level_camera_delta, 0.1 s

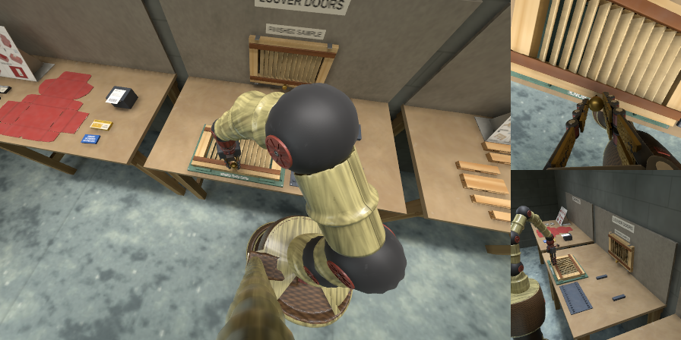R -105 754 362, 0 100 0, 98 -1 21, 28. Base. Head 11 66. Camera 850, 0 91 41, 100 0 0

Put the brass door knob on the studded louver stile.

R499509501500500500472 B500500500
